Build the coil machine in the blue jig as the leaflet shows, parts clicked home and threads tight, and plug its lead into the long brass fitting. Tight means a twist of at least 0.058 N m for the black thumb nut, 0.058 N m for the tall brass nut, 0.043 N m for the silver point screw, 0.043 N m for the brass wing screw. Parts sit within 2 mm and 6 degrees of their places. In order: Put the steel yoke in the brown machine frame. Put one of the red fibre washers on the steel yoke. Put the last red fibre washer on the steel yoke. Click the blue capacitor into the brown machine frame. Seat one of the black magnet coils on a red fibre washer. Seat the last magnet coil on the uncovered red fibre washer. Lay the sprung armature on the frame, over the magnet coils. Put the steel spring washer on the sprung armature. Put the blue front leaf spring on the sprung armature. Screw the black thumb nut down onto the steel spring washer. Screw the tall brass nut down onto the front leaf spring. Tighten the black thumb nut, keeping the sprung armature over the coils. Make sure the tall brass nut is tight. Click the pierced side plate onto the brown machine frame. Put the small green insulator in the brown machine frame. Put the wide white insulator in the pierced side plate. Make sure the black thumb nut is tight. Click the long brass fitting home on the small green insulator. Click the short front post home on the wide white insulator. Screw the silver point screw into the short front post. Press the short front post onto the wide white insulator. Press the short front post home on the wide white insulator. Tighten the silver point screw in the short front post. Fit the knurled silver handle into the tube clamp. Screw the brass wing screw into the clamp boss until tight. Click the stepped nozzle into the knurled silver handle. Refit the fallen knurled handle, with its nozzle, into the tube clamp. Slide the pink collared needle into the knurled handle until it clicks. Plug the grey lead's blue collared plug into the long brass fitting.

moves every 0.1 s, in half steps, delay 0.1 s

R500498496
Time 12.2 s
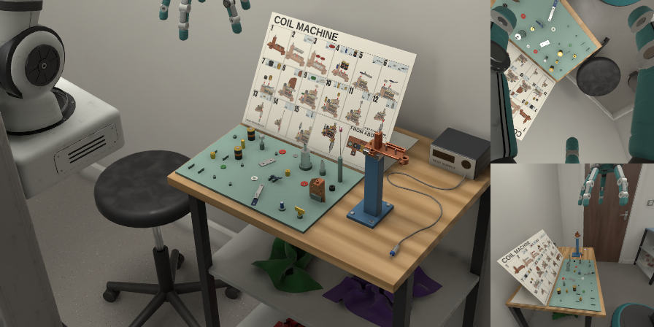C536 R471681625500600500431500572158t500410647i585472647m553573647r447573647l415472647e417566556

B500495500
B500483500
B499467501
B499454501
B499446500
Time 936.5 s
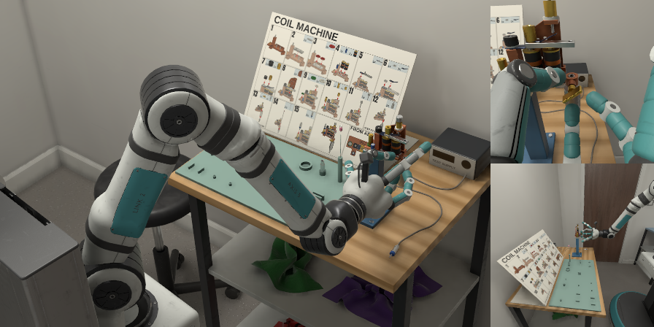C536 R562748574565501576542583463036t500473647i606466635m515521646r485520646l393465635e463665515

Ri503499497
Rl497499497
hold
hold
R504508498l497499497
R508518495
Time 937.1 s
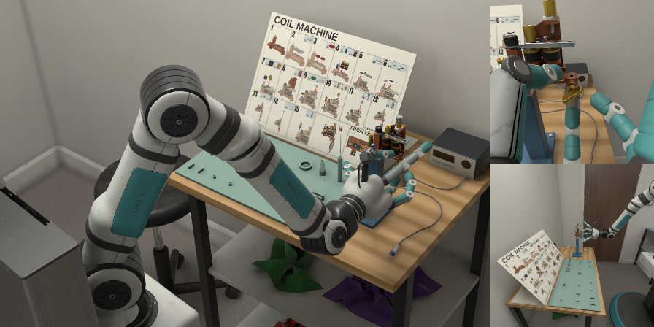C536 R562748574565500576542583463043t500470647i612464629m517524646r483524647l389464631e464666515

R509518491
R507514492
R509504489502500500500
R511498487
R511498487
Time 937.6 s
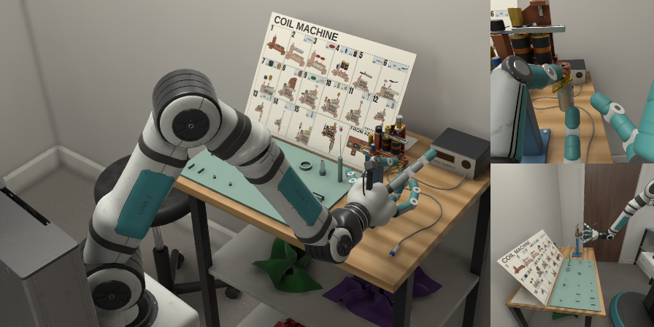C536 R565752573565500576542583464043t500470647i612464629m517524646r483524647l388464630e468668515

R511502489
R509508489
R507512492
R504514494t500502499
R500516498
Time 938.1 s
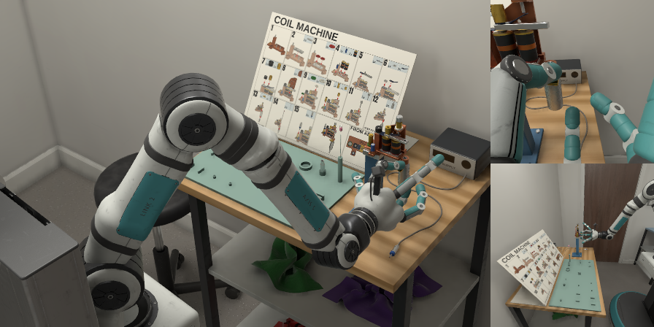C536 R568753570565500576542583464044t500468647i612464629m517524646r483524647l388464630e470669514

R494516502t500503499
R490514507
R487510509
R485504511
R485498511t500499500
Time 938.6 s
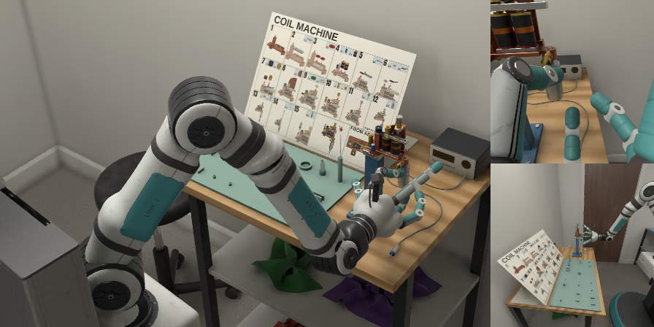C536 R566758571565500576542583464042t500473646i612464629m517524646r483524647l388464630e473671515

R485492511t500498500
R487486509t500497501
R490484507t500496501
R494482502
R498480500t500496501
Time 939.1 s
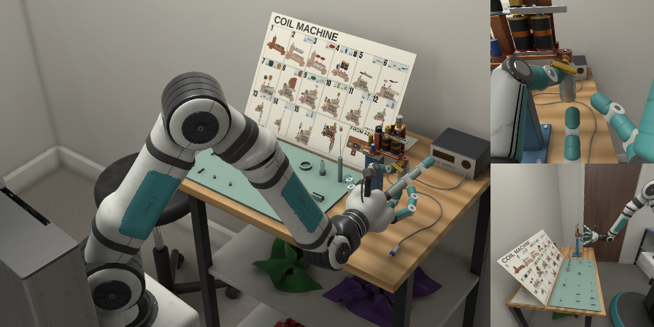C536 R564756574565500576542583464042t500472646i612464629m517524646r483524647l388464630e470669516

R504480496t500497501
R507482492
R509486487t500499501
R511492487
R513498487
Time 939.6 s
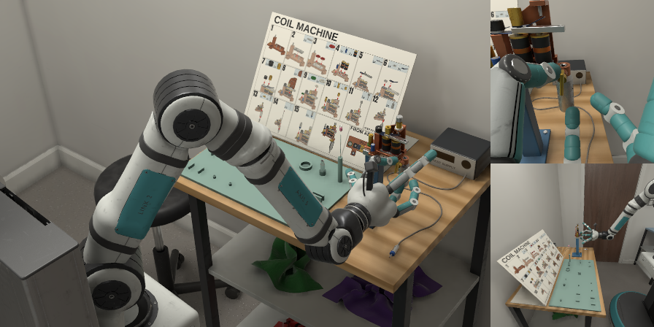C536 R565752573565500576542583464045t500468647i612464629m517524646r483524647l388464630e468668515

R511504487t500502500
R509508489
R507512492t500503499
R504516496t500503499
R498516498t500504499
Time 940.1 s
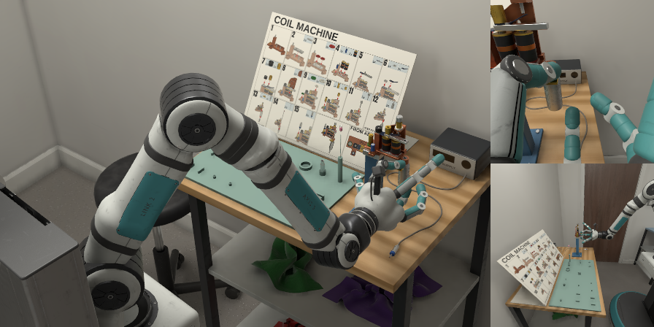C536 R568754570565500576542583464045t500468648i612464629m517524646r483524647l388464630e471670514

R494514502t500504499
R490514505t500503499
Rt500502499
hold
Rt500499500
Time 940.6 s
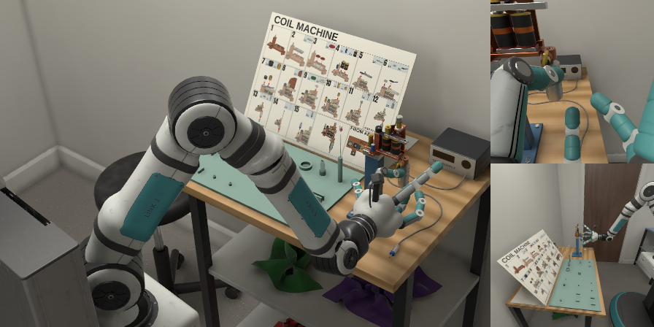C536 R567757571565500576542583464042t500472646i612464629m517524646r483524647l388464630e473671515

hold
R498498500t500498500
R494500502t500497500
R488500507t500497501
R487498509t500497501
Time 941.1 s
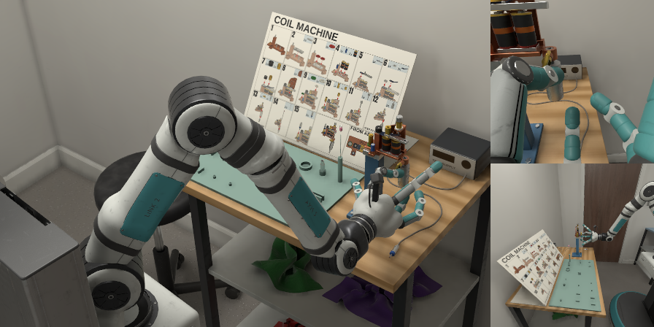C536 R567757571565500576542583464042t500472645i612464629m517524646r483524647l388464630e473671515

R487496509
R489492509t500496501
R491490509t500496502
R492492505t500496502
hold
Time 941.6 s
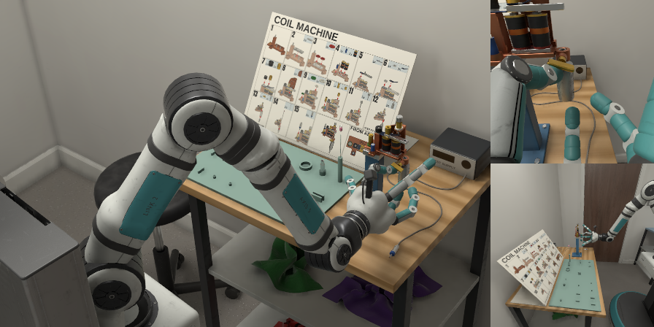C536 R564757574565500576542583464044t500470647i612464629m517524646r483524647l388464630e471670516

hold
hold
R498490500
R498484500
R500480498t500501500
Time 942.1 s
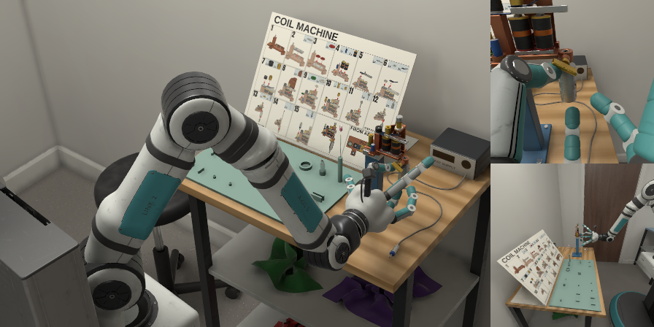C536 R564755574565500576542583464045t500468647i612464629m517524646r483524647l388464630e469669516

R502482496
R505484492
R507486490
R505490492
R502496496t500500499
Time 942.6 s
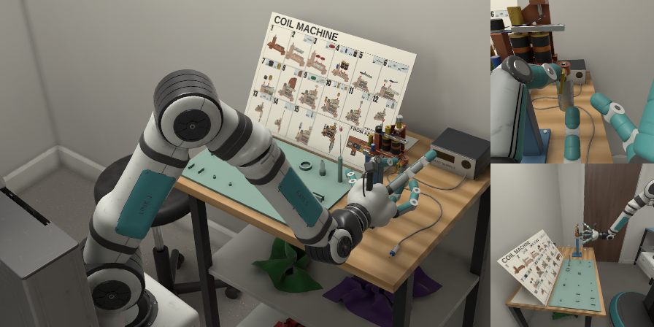C536 R565752573565500576542583464044t500469647i612464629m517524646r483524647l388464630e468668515

hold
Rt500501499
hold
R502498496t500502499
R506498494
R507500492
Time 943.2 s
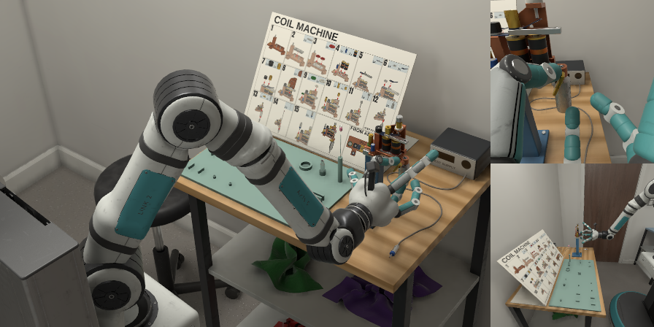C536 R566752572565500576542583464044t500469646i612464629m517524646r483524647l388464630e468668515

R507502492t500502500
hold
hold
Rt500504499
hold
